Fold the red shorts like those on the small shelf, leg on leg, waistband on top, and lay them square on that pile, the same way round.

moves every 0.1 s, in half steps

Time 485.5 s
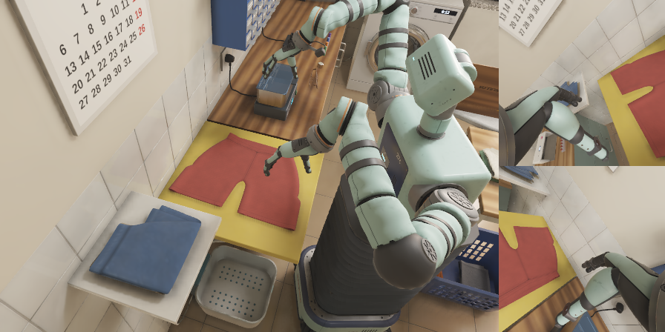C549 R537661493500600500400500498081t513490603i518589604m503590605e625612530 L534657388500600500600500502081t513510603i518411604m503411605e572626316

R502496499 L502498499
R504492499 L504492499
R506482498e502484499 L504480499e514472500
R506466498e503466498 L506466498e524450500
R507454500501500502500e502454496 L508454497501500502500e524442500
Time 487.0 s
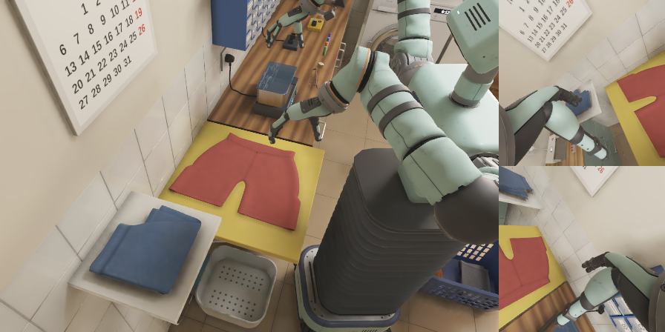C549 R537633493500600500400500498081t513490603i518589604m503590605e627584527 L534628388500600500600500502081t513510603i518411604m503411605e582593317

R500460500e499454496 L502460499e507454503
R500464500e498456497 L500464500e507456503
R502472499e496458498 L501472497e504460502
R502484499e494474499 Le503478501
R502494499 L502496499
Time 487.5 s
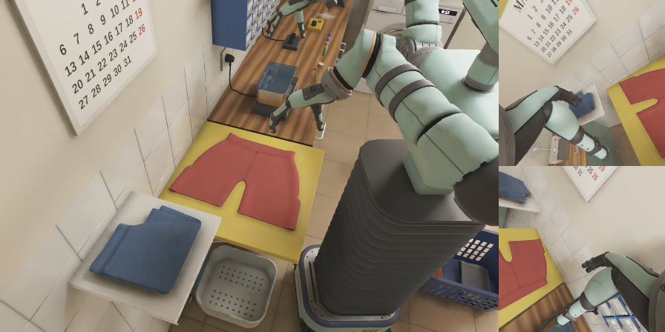C549 R537626494500600500400500498081t513490603i518589604m503590605e626572526 L534622388500600500600500502081t513510603i518411604m503411605e584582318

hold
L502494499500500500500
hold
hold
B500500494
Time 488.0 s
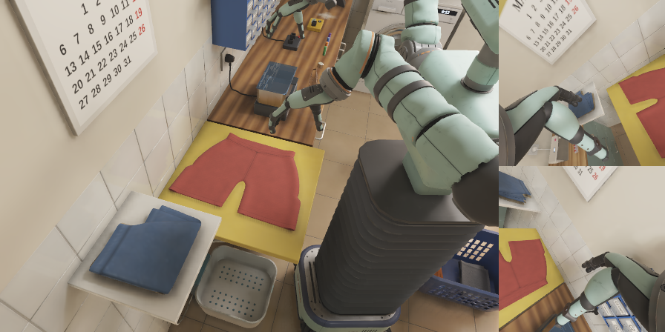C549 R537626494500600500400500498081t513490603i518589604m503590605e626573526 L534622388500600500600500501081t513510603i518411604m503411605e584583318

B500500479
B500500462
B500500450
B500500446
B500500452
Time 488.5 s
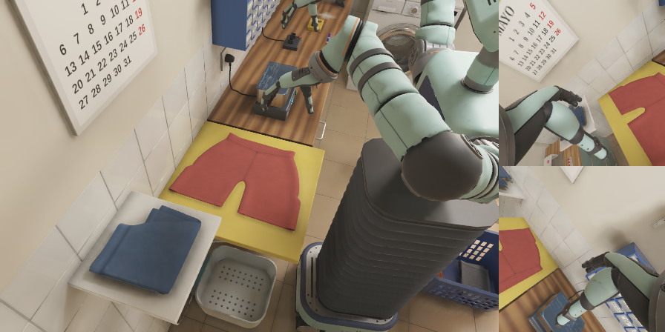C549 R550626509500600500401500515081t513490603i518589604m503590605e642573527 L531622406500600500599500485081t513510603i518411604m503411605e570583327

B500500467
R502496496 B500500485
hold
hold
hold
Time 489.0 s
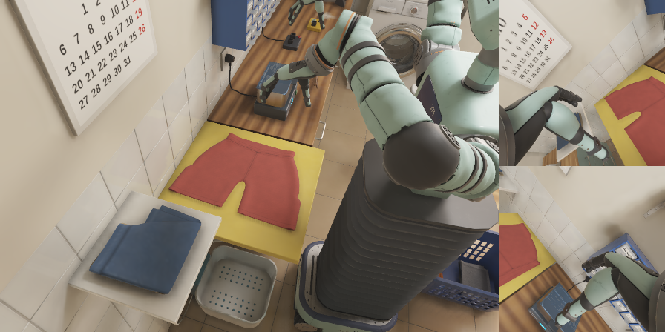C549 R554626513500600500402500519081t513490603i518589604m503590605e649573526 L530622410500600500598500481081t513510603i518411604m503411605e565583331

hold
hold
hold
R504498502
R509502513497506499500
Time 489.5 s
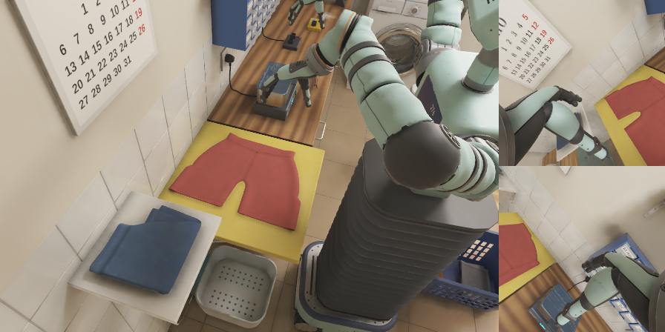C549 R555626514500600500402500520081t513490603i518589604m503590605e649573526 L530622410500600500598500481081t513510603i518411604m503411605e565583331

R520510533494514499500e517522522
R530524552492522498500e527540540
R537544562486528497500e529558553
R539566561482532495500e524574561
R534590542482530491500e511594565 L503498501
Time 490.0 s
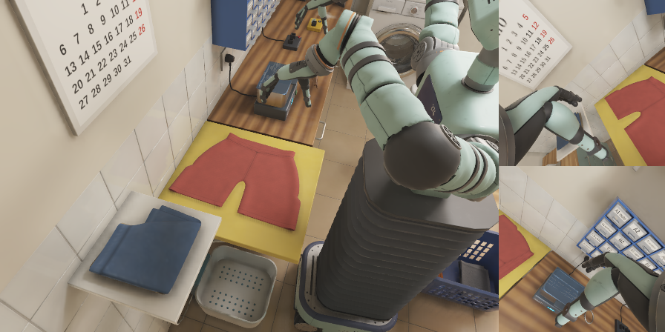C549 R563639528501599487410507542081t513490603i518589604m503590605e656586538 L530622410500600500598500481081t513510603i518411604m503411605e565582331

R518610512482526488500e486610565
R499620474485518486500e458616560
R482616435491508487500e426618548
R469602400498498489500e397604529
R464584379505490494500e377582508
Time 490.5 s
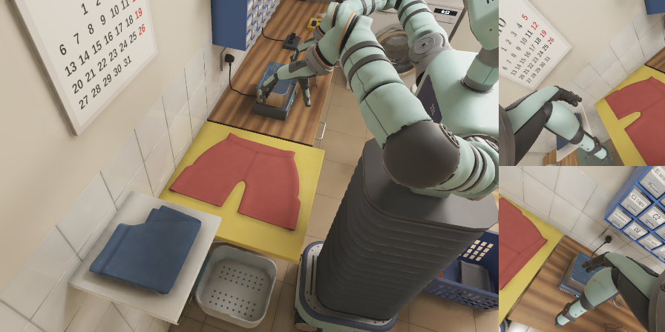C549 R559671513511597477415521549081t513490603i518589604m503590605e641617552 L530622411500600500598500481081t513510603i518411604m503411605e565583331

R465560369514484500500e369560492
R473540371517480508500e370536472
R480522381519478514500e384518465
R489510401517480515500e401508458
R494502424515482514500e424494462
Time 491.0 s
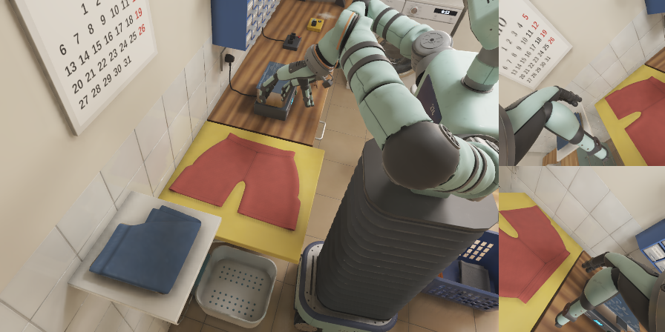C549 R552679483504600496406505534081t513490603i518589604m503590605e608626545 L530622410500600500598500481081t513510603i518411604m503411605e565582331

R497500449511486512500e447494468
R501500473504494507500e473496485
R502494492501498502500e492496496
Re498504497
hold
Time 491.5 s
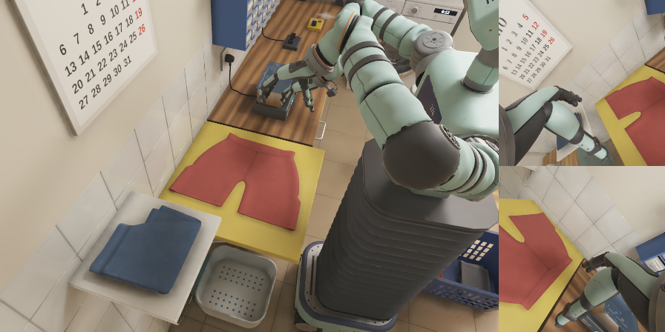C549 R552680478500600500404500530081t513490603i518589604m503590605e600624540 L530622410500600500598500481081t513510603i518411604m503411605e565582331

hold
hold
R502498499
R503496498
R503494498
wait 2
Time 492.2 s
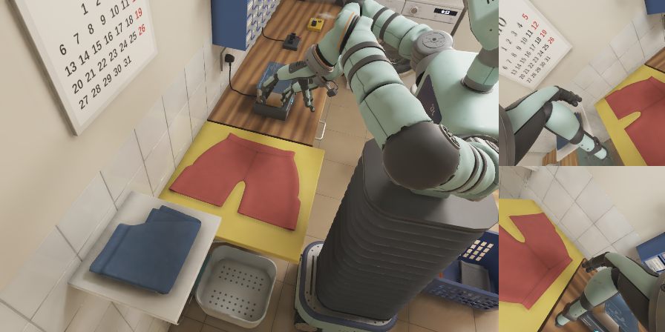C549 R552679478500600500404500530081t513490603i518589604m503590605e600624540 L530622410500600500598500481081t513510603i518411604m503411605e565582331

L503500498m500501500
R503504498t500506501i500494501m500494500 L505512497t500494501i500506501m500506500
R503510498t500511501i500489501m500488500 L507524496500502500500t500489501i500511501m500512500
R501514497501500502500t500511501i500488501m500488500 L508534494t500488501i500512501m500512500
R502516496t500512500i500489500m500488500 L510540493501502502500t500488500i500511500m500512500
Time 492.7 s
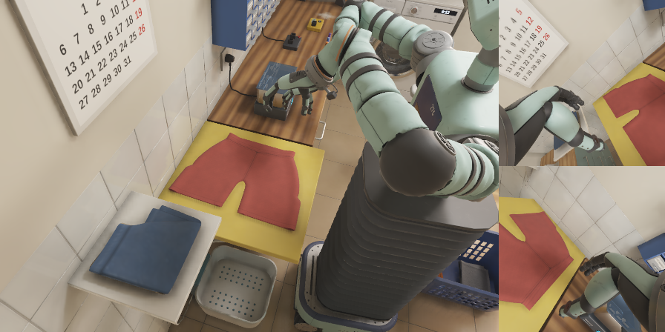C549 R552682477500600500404500530064t513501605i518577606m503578605e600626540 L531629409500600500598500480064t513499605i518423606m503423605e564584330

R502518496499502503500t500505500i500498500m500499500 L510546493501502502500t500495500i500502500m500501500
R501520494t501518500i500489500m500494500 L512550492t501482499i500511499m500506499
R501522494t500503500i500497500m500496500 L512556492500502500500t500497500i500503500m500504500
R502524496501500502500t500511499i500494499m500495499 L512560492500504500500t500489499i500507500m500506500
R502526496t499496500i500502500m500498500 L513562491501504502500t499505500i500498500m500501500
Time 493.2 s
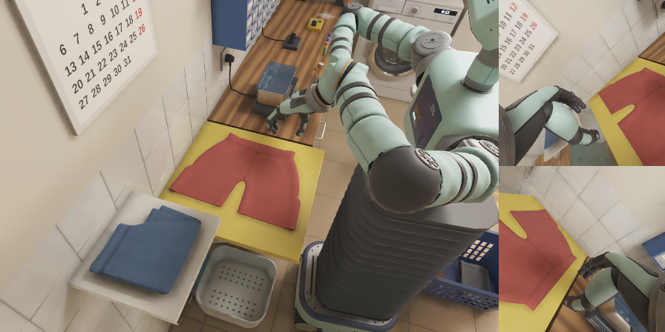C549 R552689476498600500405498530043t513514605i518568605m504571605e598631539 L534645408499600501597501477042t513486604i518432606m504430605e561591328

R501526494t500496500i500502500 L515564490499504503500
R501526494501502502500 L515568490m500499500
R502528496 L514570493500504500500
R501530494499500503500 L514572493
R501530494499500503500 L515572490501504502500
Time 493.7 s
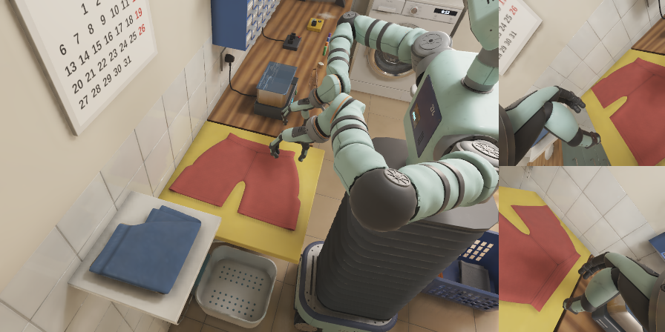C549 R551698475497600501405497531049t513509605i518571606m504570605e597638537 L537665405498600501597502474050t512492605i518429605m504429605e557601327

R501530494 L515574490
R503530493501502502500 L516574492501504502500
R501530494 L516574492
R502530496501500502500 L515572490501502502500
R502530496e497518492 L515572490499502503500
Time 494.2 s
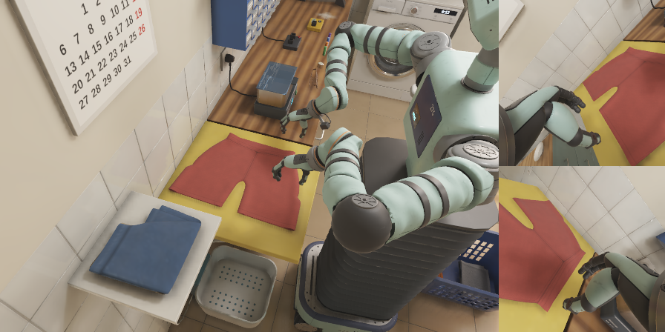C549 R551707474496600502405496532049t513509605i518571606m504570605e597645535 L541686403496600501596504472050t512492605i518429605m504429605e554616326

R501530494499500503500e496518491 L516570492499504503500
R501528494499502503500 L516570492
R502526496 L516568492501502502500
R502524496501500502500 L514564493501502502500
R502524496 L514560493501502502500e503546501
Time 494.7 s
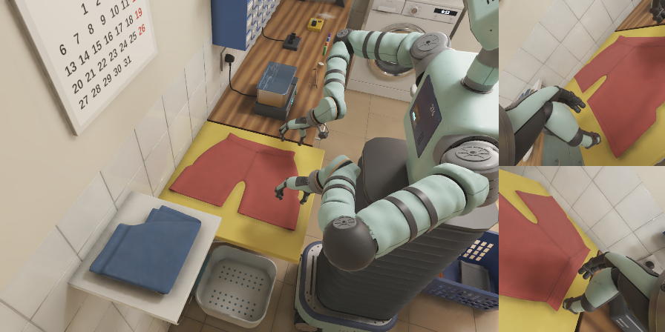C549 R551715473495600502406494533049t513509605i518571606m504570605e597651533 L544706401495600502595506469050t512492605i518429605m504429605e553633326

R502522496 L513556494501502502500e504542502
R502520496499500503500 L511552495e506542501
R501518497 L512548492500502500500e507536503
R502518496 L511544495501502502500e506532501
R502516496500502500500 L509536496
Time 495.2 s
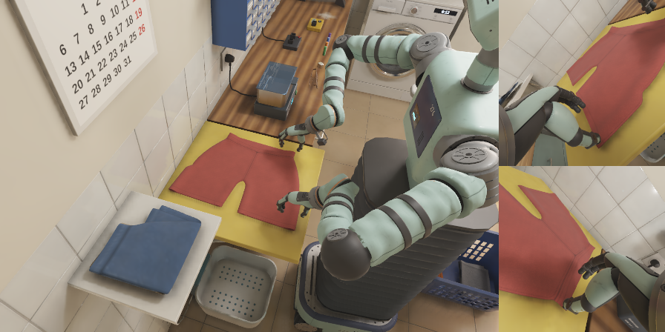C549 R551722472494600502406493533049t513509605i518571606m504570605e597655531 L547720400494600502594507468050t512492605i518429605m504429605e554643326

R501512497501502502500 L508530494
R502504499 L505516497500502500500
hold
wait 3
L503496501
hold
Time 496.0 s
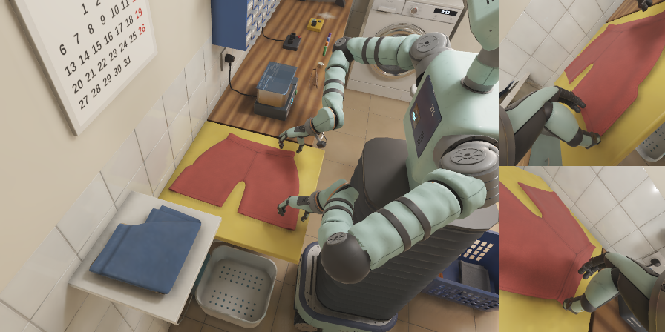C549 R551723472493600502406493533049t513509605i518571606m504570605e597657531 L547723399494600502594507467050t512492605i518429605m504429605e555646326

L503496501
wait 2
R502504499499500498500 L502502499
R502510499 L502510499
R502514499499500498500 L502514499499500498500
R502516499501500497500 L502516499
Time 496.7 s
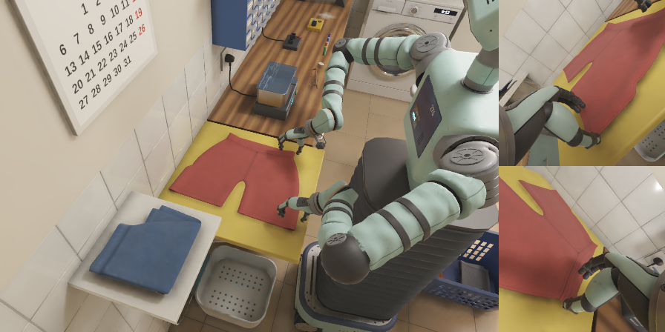C549 R551726471494600502406494533049t513509605i518571606m504570605e597658530 L547725399494600502594506467050t512492605i518429605m504429605e556648326

R501518502501500497500 L501518502499500498500
R501518502498500497500 L501518502498500497500
R502514499 L502516499e497504509
R500510500 L502512499
R502504499500498500500
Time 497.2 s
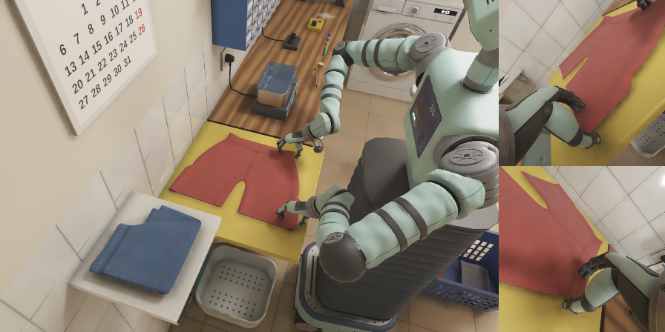C549 R551730472496600501406496533049t513509605i518571606m504570605e597660529 L547730399496600501594504467050t512492605i518429605m504429605e555650328

Re494494499
hold
hold
R503498501
R503500501 L503500501
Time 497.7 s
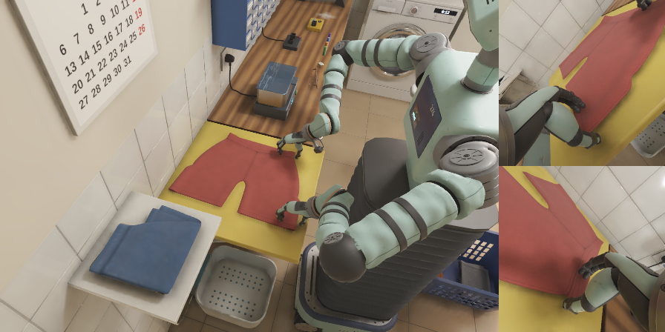C549 R551731472496600501406496533049t513509605i518571606m504570605e597659529 L547730399496600501594504467050t512492605i518429605m504429605e555650328

R503502501 L503502501
R500502500 L502502499
R500502500 L502502499
R502502499
R502504499m500501500 L503500501
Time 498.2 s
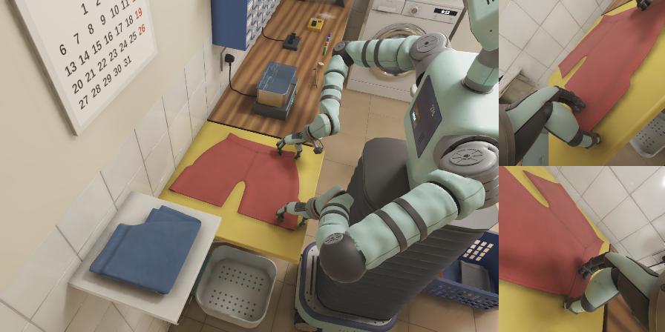C549 R551732472496600501406496533049t513509605i518570605m503570605e597660529 L547732399496600501594504467050t512492605i518429605m504429605e556651328

L500500500
R503502501t500499500 L500500500
hold
Lt501500500
hold
Rm500501501 L502502499500498500500
Rt500498500
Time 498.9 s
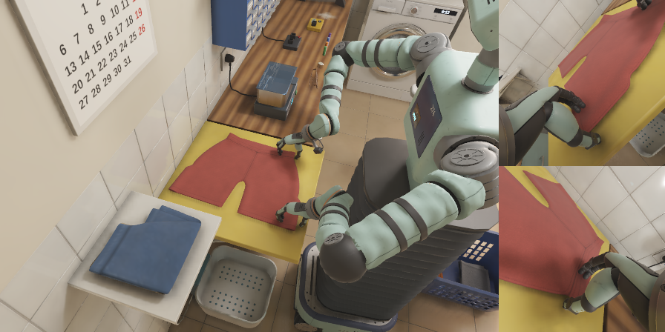C549 R551732472496600501406496533049t513509605i518571605m503570605e597660529 L547732399496600501594504467050t512492604i518429605m504429605e556651328

L501500502500500500500
hold
Rm500502500
Rt500502500i500498500m500498500 L502500499t501497500i500503500m500503500
R502502499501500497500t500504500i500495500m500495500 L500500500498500497500t501495500i500505500m500505500
R502502499499500496500t500505500 L500500500498500494500t500495500i500505500
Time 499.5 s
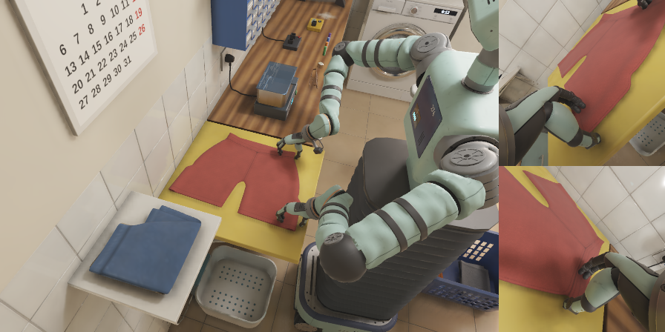C549 R551732471497600501406497533047t513509605i518569605m503569605e596660529 L547732399498600500594502467047t513491604i518431605m504431605e555650329

Ri500495500m500495500 L503500501499500496500t500495500i500505500m500505500
Rt500504500i500495500m500495500 Lt500496500i500505500m500505500
R504504499t500504500i500495500m500495500 Lt500496500i500505500
Rt500504500i500495500m500495500 L503502498t500496500i500505500m500505500
Rt500504500i500494500m500495500 L502502499t500496500i500505500
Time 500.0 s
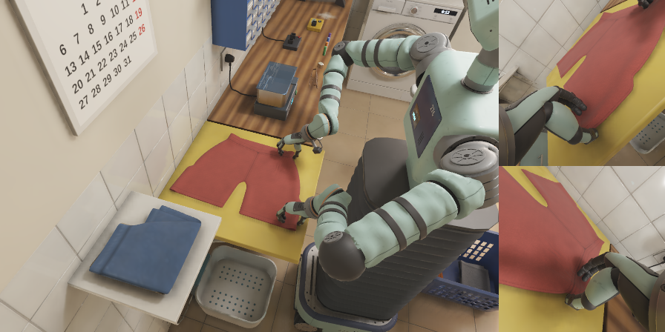C549 R550732471497600501406497533036t513515605i518564606m503564605e596660529 L547732399499600500594501467035t513484604i518436605m504437605e555650329

Rt500504500 Lt500496500i500505500m500504500
Rt499505500i500494500m500495500 Lt500496500i500505500m500504500
Rt499505500i500494500m500495500 L504504499t500496500i500506500m500504500
Rt499505499i500494499 Lt500496500i500506500m500505500
Rt500505499i500493499m500495500 Lt500496500i500506500
